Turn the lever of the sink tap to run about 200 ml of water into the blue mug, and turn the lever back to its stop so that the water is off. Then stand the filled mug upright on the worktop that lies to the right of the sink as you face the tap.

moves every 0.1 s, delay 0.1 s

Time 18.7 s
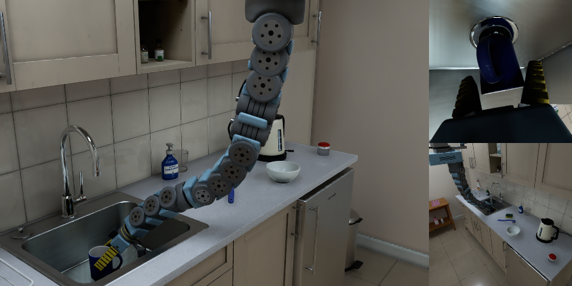C517 R405707598429571501498500400092e498634581

hold
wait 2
R501501500
hold
hold
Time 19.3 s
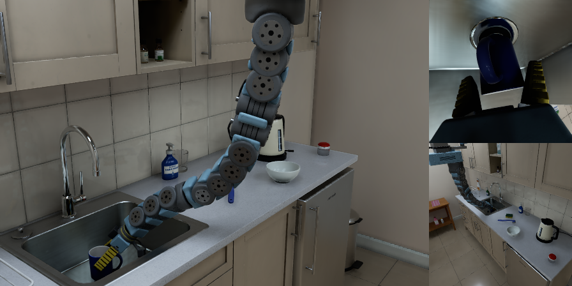C517 R405707598429571501499500400092e498634581

hold
R509489500500499500500
R519476500501497499500
R521467502503492498500
R515461503505488498500
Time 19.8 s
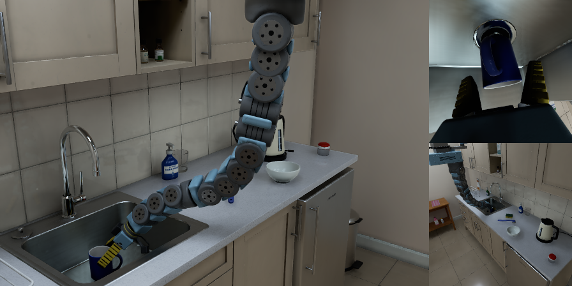C517 R411701598431572500502502400092e508633583

R506462503507485497500
R501468503507483496460
R494470505507483497460
R493470507508483497460
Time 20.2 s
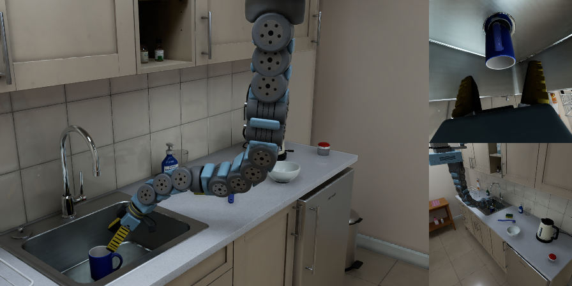C517 R414686599435576493524511404089e510626592

R493468508508484495462
R492464511509485495500
R489458515510485496500
R487455519510485495500
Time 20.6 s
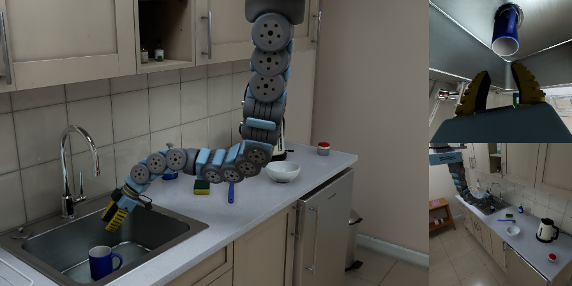C517 R411671603443581489547521414046e503617600

R484456525511486495500
R481459528511486495500
R477461531511486496500
R475466532511486496500
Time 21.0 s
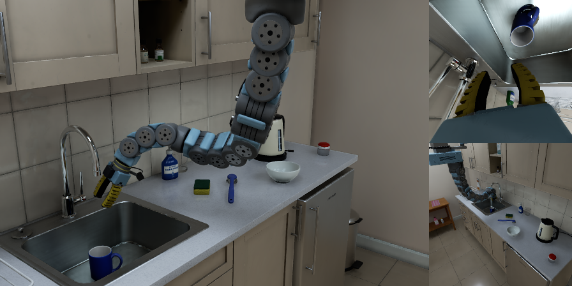C517 R404653614450586492565530430046e490603610

R474471532511485496500
R472474530510485496500
R473480529510486496500
R474486528509488497500
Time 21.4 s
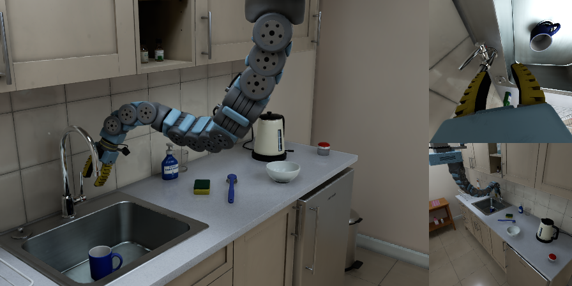C517 R392641628457590494580535452046e472589613

R476495526508489497500
R476504524507489497500e460479497
R480512517506491498500
R488516509504495499500
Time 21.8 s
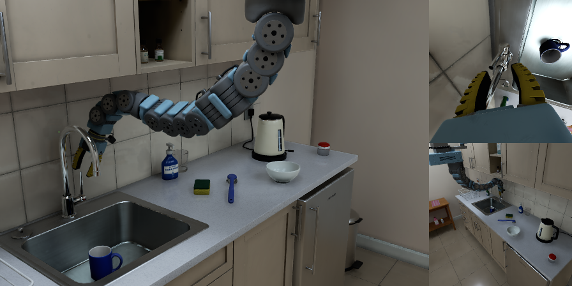C517 R382641639462592496589536471046e455579613

R495515503
R499507502
hold
hold
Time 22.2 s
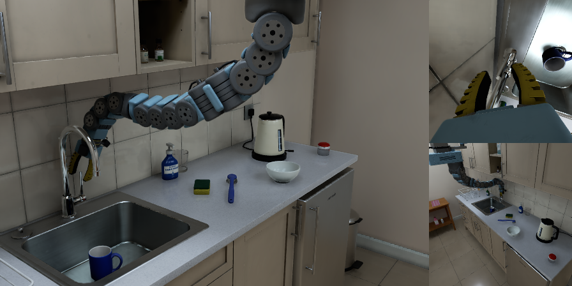C517 R379645640463593497590535474046e452579612

R499500500501500500500
hold
hold
R502500502500500500484
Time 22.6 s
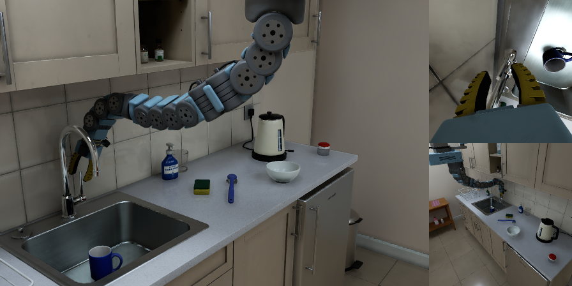C517 R379645640463593498590536474046e452579612

R504500503500500500460
R504500503500501500460
R501500501500500500464
hold
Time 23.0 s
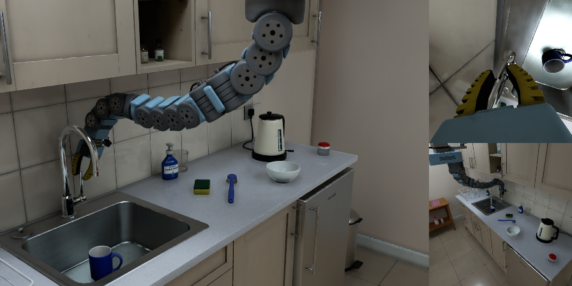C517 R380645642462593498590536474010e453579613

hold
hold
hold
hold
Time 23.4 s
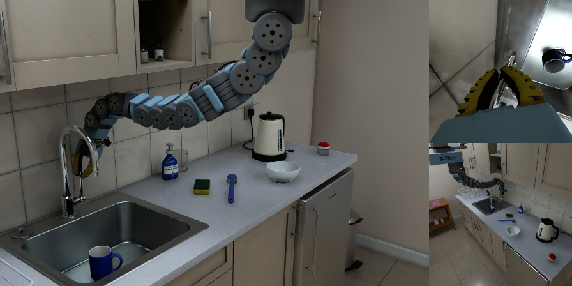C517 R380645642463593498590535474006e452578613

R508501494
R515502488
R519504485
R518506486
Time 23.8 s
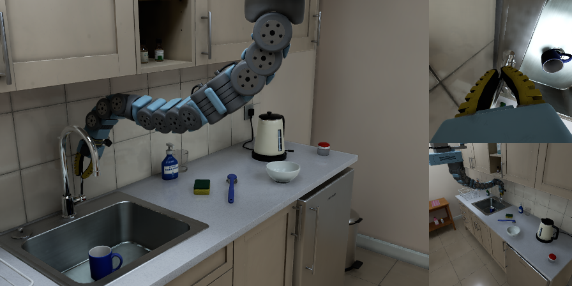C517 R383645639462593499590536474004e459585612

R513506490
hold
hold
hold
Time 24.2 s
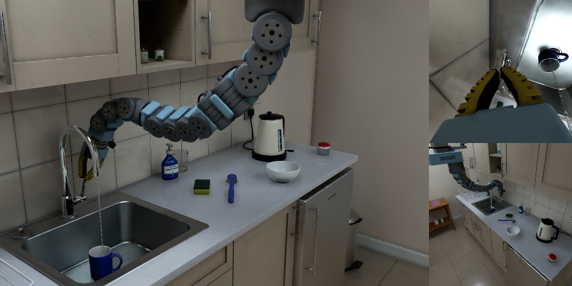C517 R385646637461592499589537474003e462587612

hold
hold
hold
R508504495
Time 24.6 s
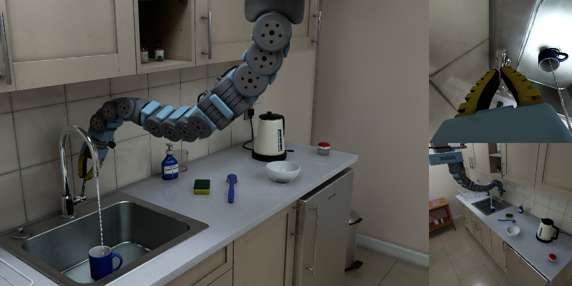C517 R385646637461592499589537474003e462587612

R509504494
hold
hold
hold
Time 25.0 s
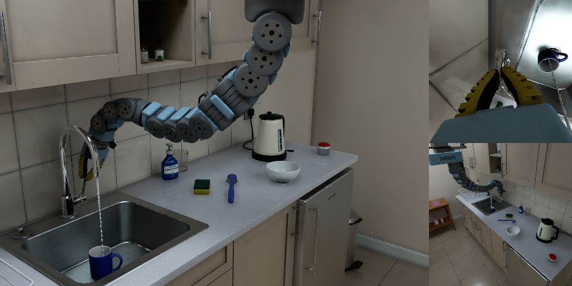C517 R386646637461592499589537474003e463587612

hold
hold
hold
hold
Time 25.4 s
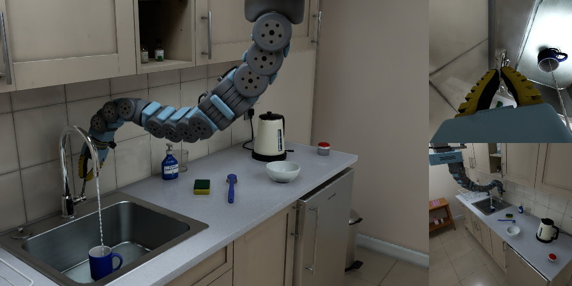C517 R386646637461592499589537474003e463587612

hold
hold
hold
hold
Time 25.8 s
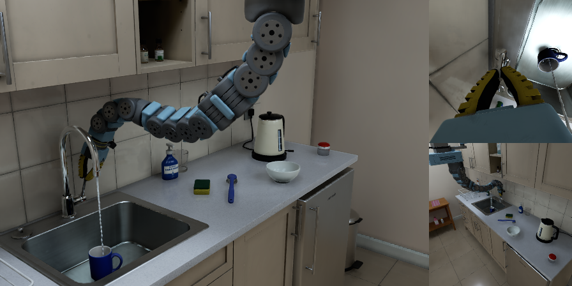C517 R386646637461592499589537474003e463587612

hold
hold
hold
hold
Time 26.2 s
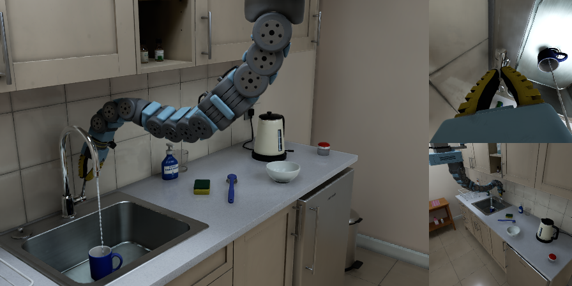C517 R386646637461592499589537474003e463587612

hold
hold
hold
hold
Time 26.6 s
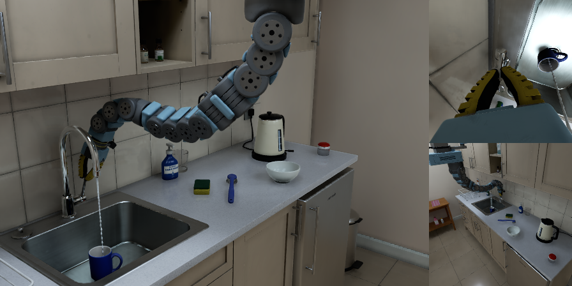C517 R386646637461592499589537474003e463587612

hold
hold
hold
hold
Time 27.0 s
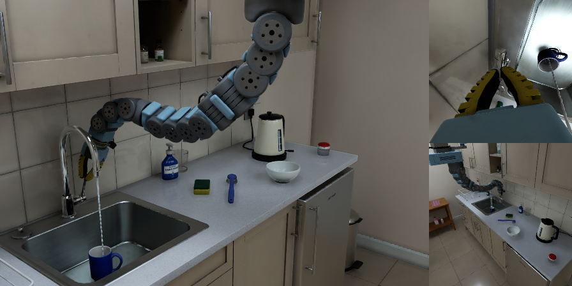C517 R386646637461592499589537474003e463587612

hold
hold
hold
hold
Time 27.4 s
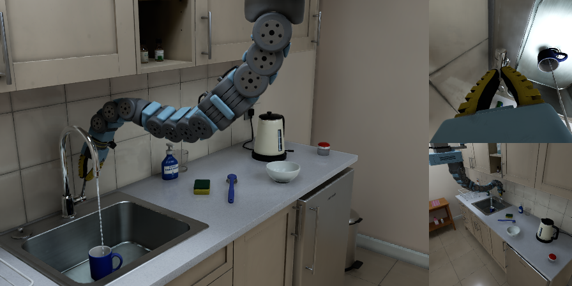C517 R386646637461592499589537474003e463587612

hold
hold
hold
hold
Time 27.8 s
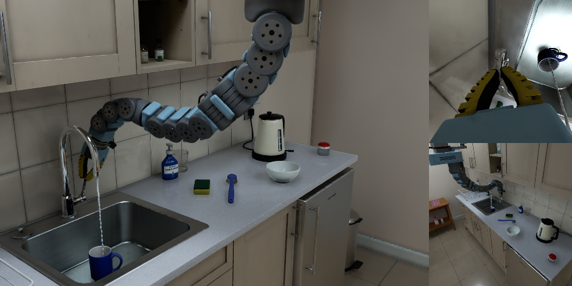C517 R386646637461592499589537474003e463587612

hold
hold
hold
hold
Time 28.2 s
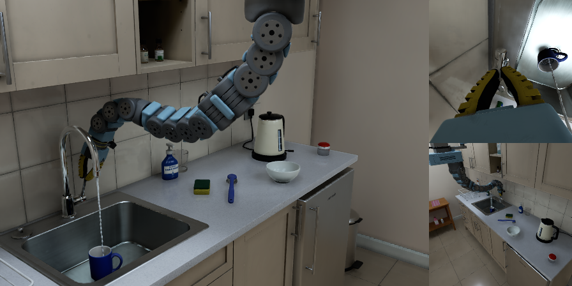C517 R386646637461592499589537474003e463587612

hold
hold
hold
hold
